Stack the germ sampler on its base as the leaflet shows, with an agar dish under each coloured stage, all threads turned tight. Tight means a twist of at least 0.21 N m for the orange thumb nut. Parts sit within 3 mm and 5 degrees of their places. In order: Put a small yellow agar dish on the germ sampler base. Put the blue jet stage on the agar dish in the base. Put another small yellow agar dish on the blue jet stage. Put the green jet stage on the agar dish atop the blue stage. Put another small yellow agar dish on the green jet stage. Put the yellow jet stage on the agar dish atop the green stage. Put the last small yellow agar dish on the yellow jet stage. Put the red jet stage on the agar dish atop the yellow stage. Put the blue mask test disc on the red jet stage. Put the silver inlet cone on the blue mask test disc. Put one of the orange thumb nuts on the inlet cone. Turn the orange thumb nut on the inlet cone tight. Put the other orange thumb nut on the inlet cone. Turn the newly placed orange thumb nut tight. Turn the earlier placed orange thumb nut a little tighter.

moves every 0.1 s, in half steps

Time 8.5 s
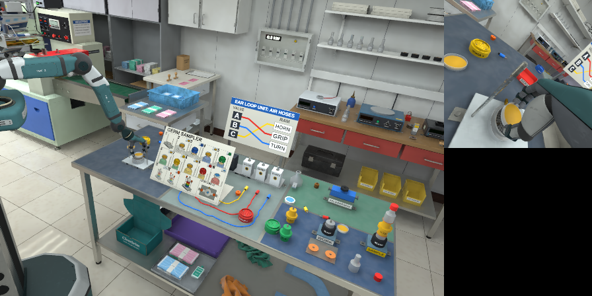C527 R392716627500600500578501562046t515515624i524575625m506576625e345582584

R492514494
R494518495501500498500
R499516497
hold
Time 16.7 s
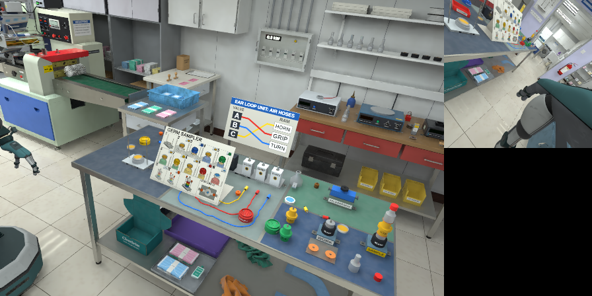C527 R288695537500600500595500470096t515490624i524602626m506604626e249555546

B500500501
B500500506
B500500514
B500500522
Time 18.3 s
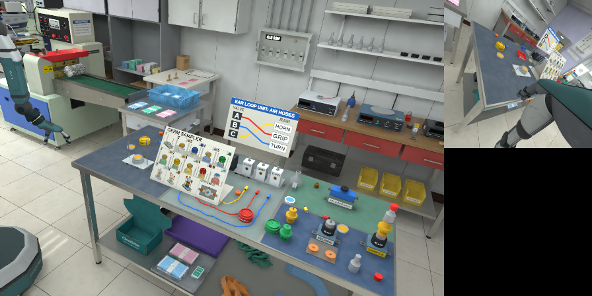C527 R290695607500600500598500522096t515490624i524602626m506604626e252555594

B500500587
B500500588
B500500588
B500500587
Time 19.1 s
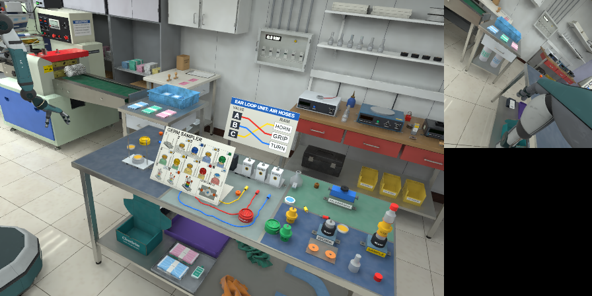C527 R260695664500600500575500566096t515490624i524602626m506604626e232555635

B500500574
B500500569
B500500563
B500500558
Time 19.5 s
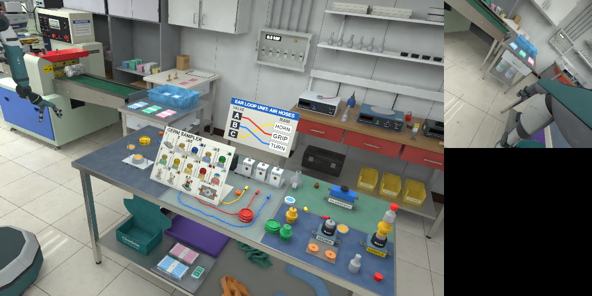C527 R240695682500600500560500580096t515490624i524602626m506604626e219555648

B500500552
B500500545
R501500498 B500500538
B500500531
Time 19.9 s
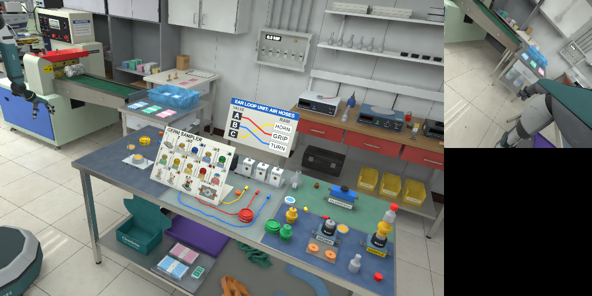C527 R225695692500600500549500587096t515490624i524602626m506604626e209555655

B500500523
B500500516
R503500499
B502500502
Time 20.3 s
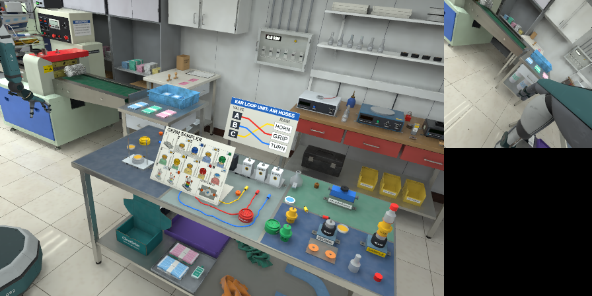C527 R219695695500600500545500590096t515490624i524602626m506604626e205555658

R500500500 B506500499
B511500500
B517500500
B523500500
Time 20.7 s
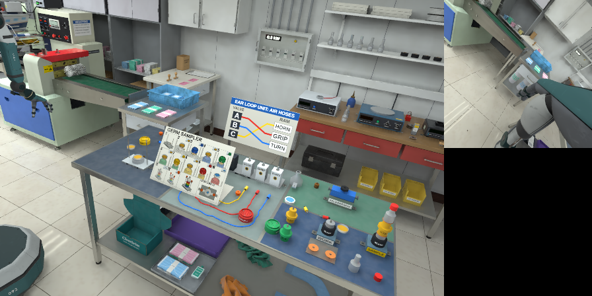C527 R221695698500600500545500590096t515490624i524602626m506604626e207555661

R502500501 B529500499
B534500500
B539500500
B544500500
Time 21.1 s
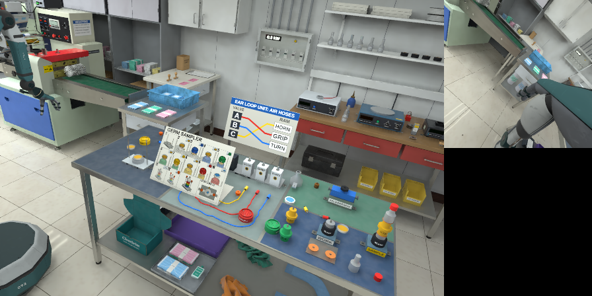C527 R229695709500600500545500589096t515490624i524602626m506604626e215555672

B549500500
B554500500
B558500500
B561500500
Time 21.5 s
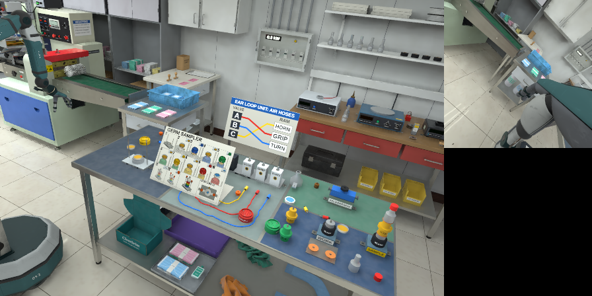C527 R242695727500600500545500589096t515490624i524602626m506604626e228555690

B564500500
B567500500
B571500500
B573500500
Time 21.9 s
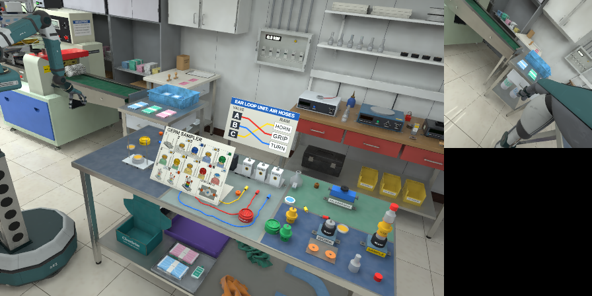C527 R258695749500600500545500589096t515490624i524602626m506604626e244555712

B575500500
B576500500
B577500500
B578500500
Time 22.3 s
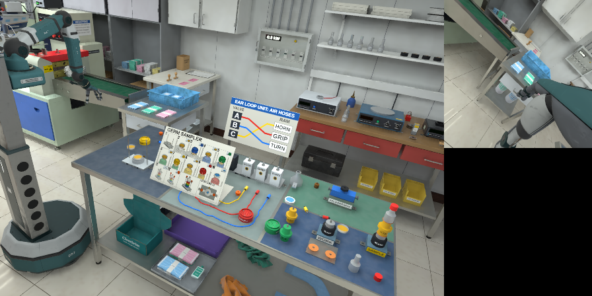C527 R276695775500600500545500589096t515490624i524602626m506604626e262555738

B578500500
B578500500
B577500500
B577500501
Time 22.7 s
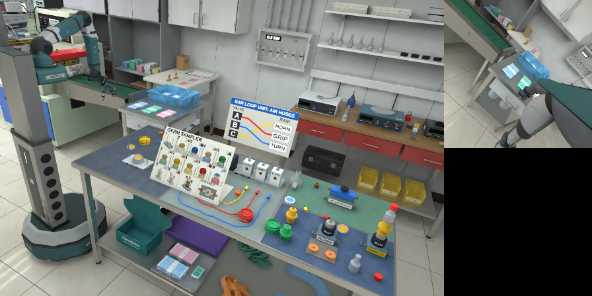C527 R295695802500600500545500589096t515490624i524602626m506604626e281555764

B575500501
B573500500
B571500500
B568500500
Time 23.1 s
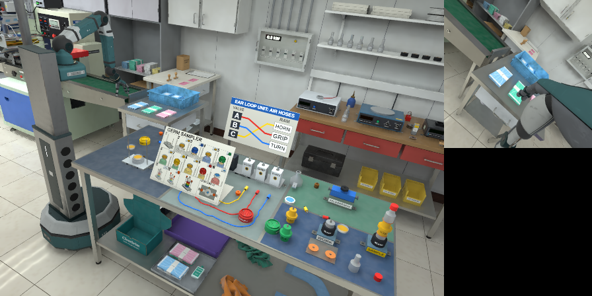C527 R312695827500600500545500590096t515490624i524602626m506604626e298555789

B564500500
B561500500
B558500500
B554500500
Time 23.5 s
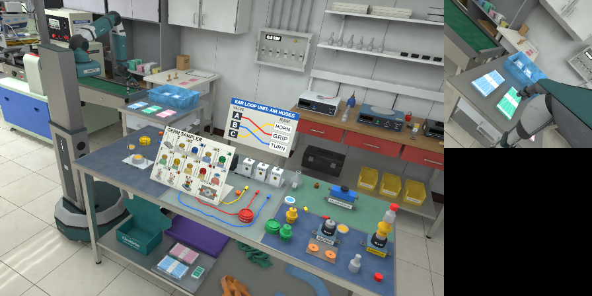C527 R327695848500600500545500590096t515490624i524602626m506604626e313555811

B549500500
B545500500
B540500500
B534500500
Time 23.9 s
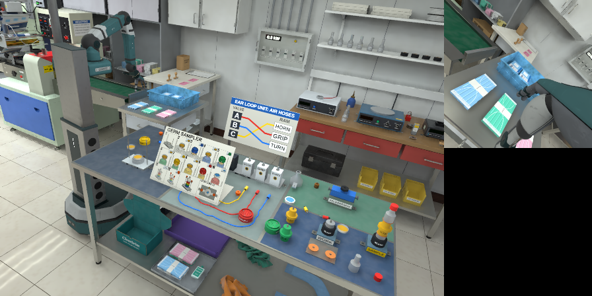C527 R338695863500600500545500590096t515490624i524602626m506604626e324555826

B529500500
B524500500
B518500500
B512500500
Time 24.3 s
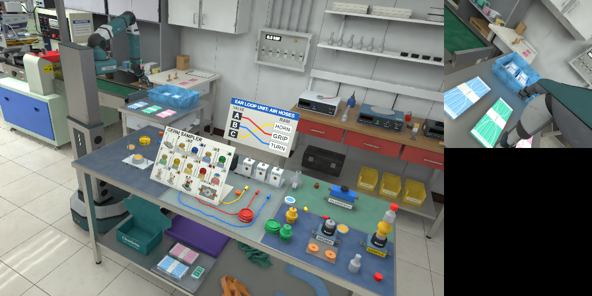C527 R344695872500600500545500590096t515490624i524602626m506604626e330555835

B507500500
B502500498
B500500490
B500500479
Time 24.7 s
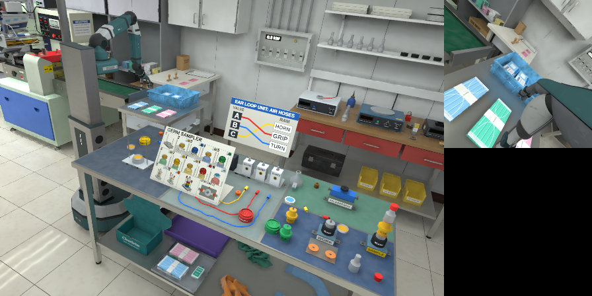C527 R346695873500600500545500589096t515490624i524602626m506604626e332555835

B500500467
B500500456
R503500499 B500500447
B500500439
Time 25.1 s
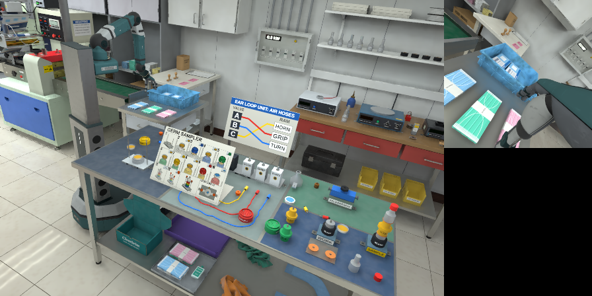C527 R360695865500600500555500583096t515490624i524602626m506604626e341555830

B499500431
B500500425
R501500498 B500500421
B500500418
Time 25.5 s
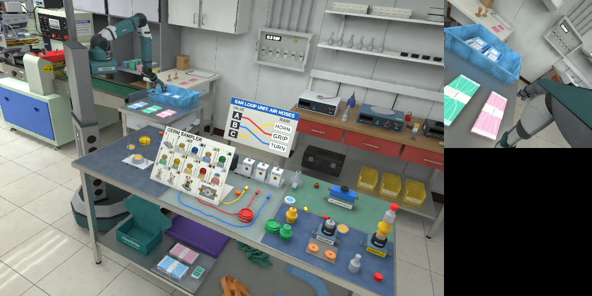C527 R382695847500600500572500570096t515490624i524602626m506604626e356555817

B500500417
B500500417
B500500418
B500500422
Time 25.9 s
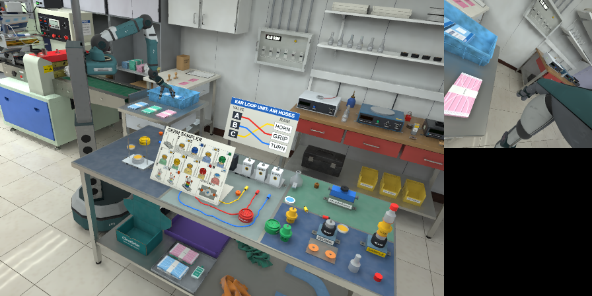C527 R401695822500600500586500551096t515490624i524602626m506604626e369555799

B500500428
B500500435
B500500443
B500500452
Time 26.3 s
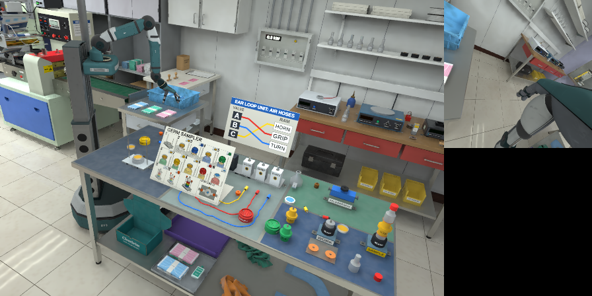C527 R412695799500600500594500533096t515490624i524602626m506604626e376555782

R500500500 B500500462
R499500502 B500500473
B500500484
R499500502
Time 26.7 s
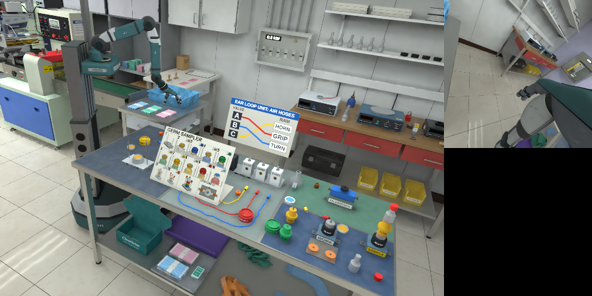C527 R416695789500600500597500525096t515490624i524602626m506604626e378555775

hold
hold
hold
R500502500 B500500500
R500508500e500508500
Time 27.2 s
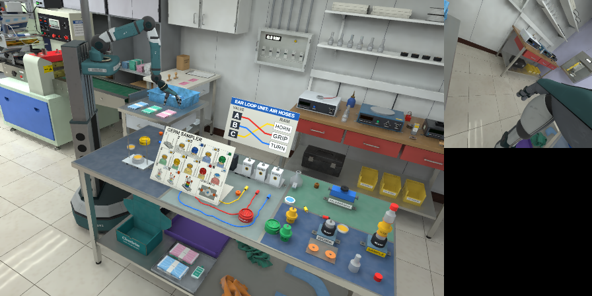C527 R416696788500600500597500525096t515490624i524602626m506604626e378555775

R500516500e500516500
R500526500e500526500
R500536500e500536500
R500546500e502546501
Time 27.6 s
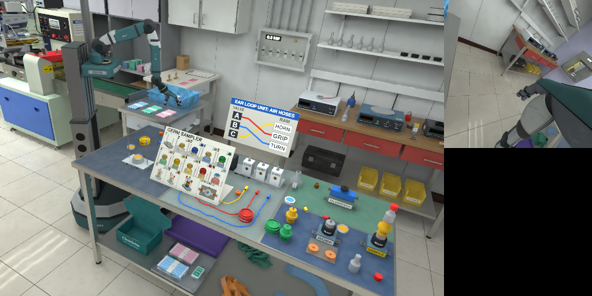C527 R416701788500600500597500525096t515490624i524602626m506604626e378561775

R500550500e504550502
R500546500e502546501
R500544500e500544500
R500542500e500544500
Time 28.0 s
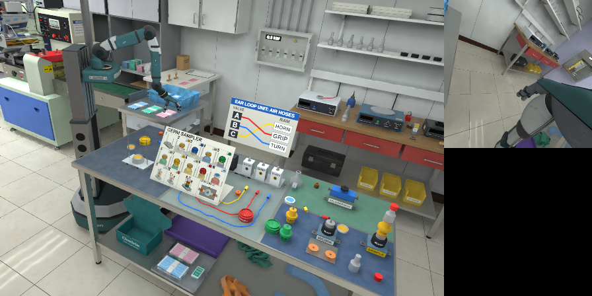C527 R416711789500600500597500525096t515490624i524602626m506604626e379571775

R500542500e500544500
R500544500e500544500
R500546500e500546500
R500542500e500542500
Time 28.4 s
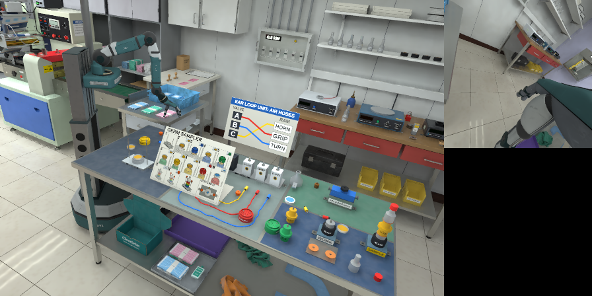C527 R416720789500600500597500525096t515490624i524602626m506604626e379580775

R500540500e500540500
R500542500e500542500
R500542500e498542499
R500546500e500546500
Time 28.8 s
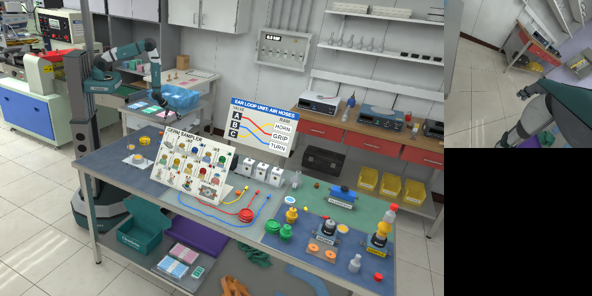C527 R416729789500600500597500525096t515490624i524602626m506604626e379589775

R500542500e500542500
R498542499e500542500
R500540500e500542500
R500542500e500542500
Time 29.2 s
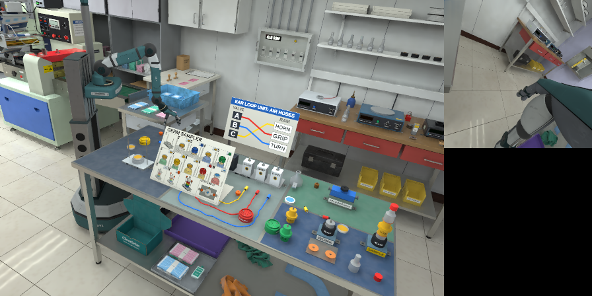C527 R415738789500600500597500525096t515490624i524602626m506604626e379598775

R500542500e500542500
R500542500e500542500
R500542500e500542500
R500540500e500540500
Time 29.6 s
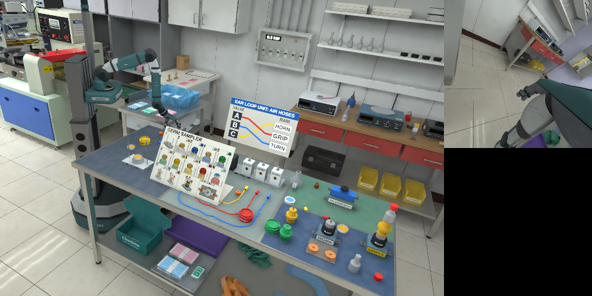C527 R416747789500600500597500525096t515490624i524602626m506604626e379607775

R500538500e498538499
R500532500e496534498
R500524500e495524497
R498514499
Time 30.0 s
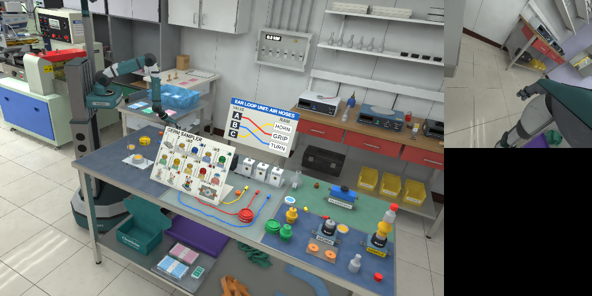C527 R416754789500600500597500525096t515490624i524602626m506604626e378613775

hold
R501500498
hold
hold
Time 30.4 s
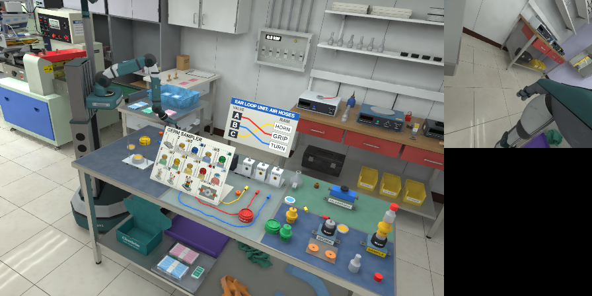C527 R416754788500600500597500525096t515490624i524602626m506604626e378614775

hold
R511484488502506501500t500506501i500497500m500496500
R522466471503512499500i500497500
R541458447504520500500i500499499m500496499
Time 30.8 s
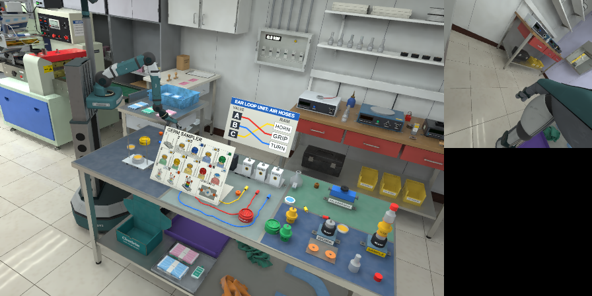C527 R418750785500600501598499519088t515495625i524596627m506600626e377611773

R553460426506528501500m500496500
R562462417507532499500i500504498
R561462415507530499500t500499500i500507498m500499500
R562462413507530499500t500504501i500506499m500498500
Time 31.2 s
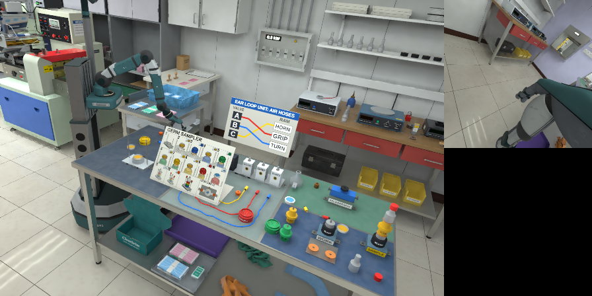C527 R431742769501600507600499498087t515496625i523598627m506597625e376606762

R562462413508528497500t500501500i500504499m501500500
R562462413506528496500i500500499m500501500
R562462413506526496500i500498499m500501500
R562462413505526498500i500498499
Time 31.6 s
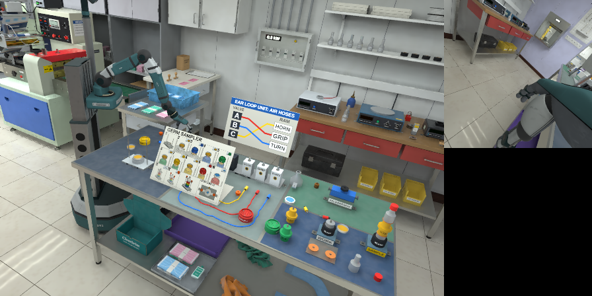C527 R444734752505599512597498478086t515497625i523598626m506598625e375603752

R560462414507526499500t500503500i500501500m500498500
R560462414506524496500t500499500i501500500m500499500
R560462414506524496500m500501500
R559464415506522496500m500501500
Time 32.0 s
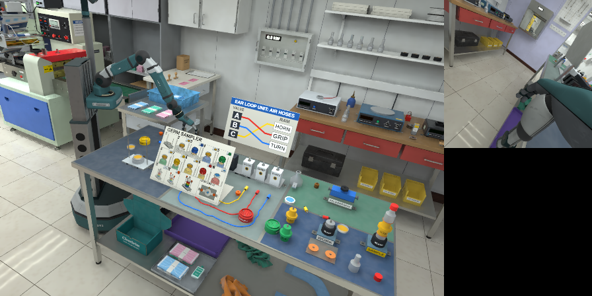C527 R457726735508598516592499461087t515496625i524598625m506597625e374603744

R559462415506522496500
R560462414506522496500
R561462415506522496500
R560462416507520495500
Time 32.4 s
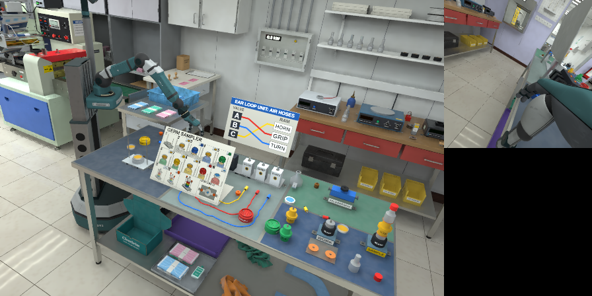C527 R470718718513597519585499447087t515496625i524598625m506597625e375607737

R560462416505520494500
R559462415505518494500
R559462415506518496500
R559462415506518496500
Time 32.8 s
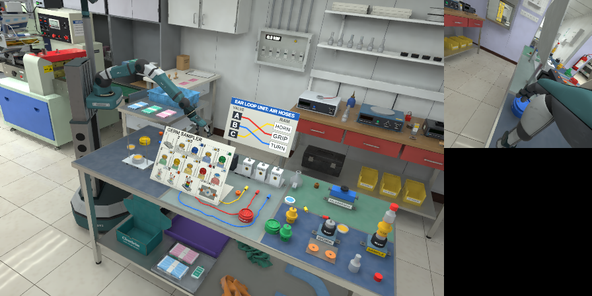C527 R483710701518596522577500436087t515496625i524598625m506597625e377614731

R560468418507518495500
R554488424505516494500
R546514436505514496500
R527538460502508496500
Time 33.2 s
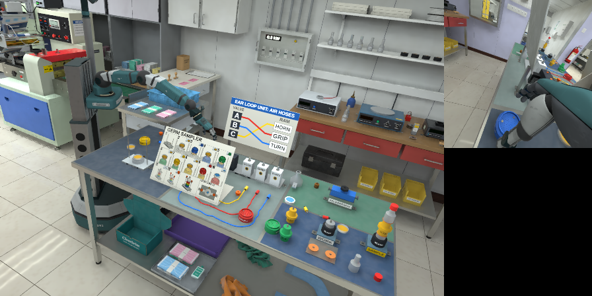C527 R494709687523594524570501428087t515496625i524598625m506597625e380631725

R510548485
R501532498
hold
hold
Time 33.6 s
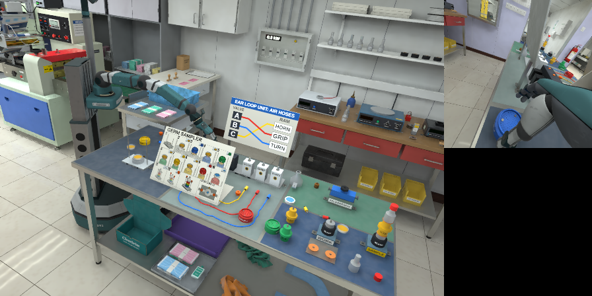C527 R494715686524594523569500428087t515496625i524598625m506597625e381639724

hold
R499516497
R498532495
R500542496
R501540498499500497500t500504500i500495500m500495500
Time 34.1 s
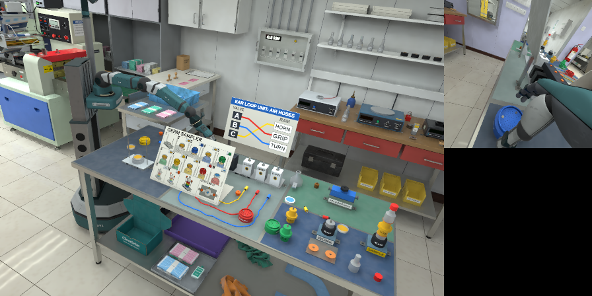C527 R494720685524594523569500428087t515496625i524598625m506597625e382643723

R500536500
R498532499i500495500m500495500
R501520498t500503500i500495500m500495500
Rt500503500i500495500m500495500
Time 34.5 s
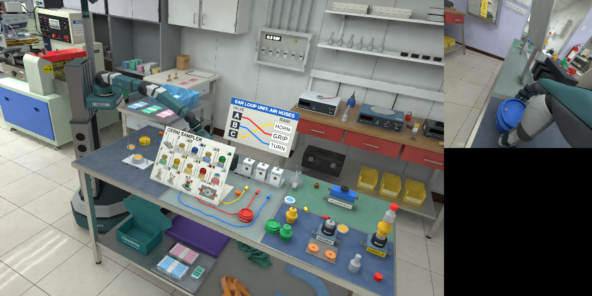C527 R494726685525594523569499428076t515500625i524591625m506591625e382648723

Ri500495500m500495500
Rt500498500i500495500m500495500
Ri500495500m500495500
Ri500495500m500495500
